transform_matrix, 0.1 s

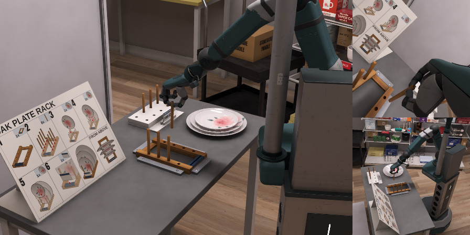R 242 501 167, 4 8 -100, 36 93 9, 0, tips 18 34 106, 19 54 108, 6 44 63. Base. Camera -1357 308 939, 89 10 -45, 11 -99 0
matrix: -0.931 0.363 0.036 0.242 0.365 0.927 0.083 0.501 -0.003 0.091 -0.996 0.167; gripper: 0.000; thumb: 0.018 0.034 0.106; index: 0.019 0.054 0.108; middle: 0.006 0.044 0.063
base: 0.000 0.000 0.000

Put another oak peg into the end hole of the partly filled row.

matrix: -0.964 0.263 0.021 0.178 0.264 0.961 0.081 0.484 0.001 0.084 -0.996 0.161; thumb: 0.018 0.037 0.104; index: 0.020 0.048 0.105; middle: 0.006 0.045 0.063
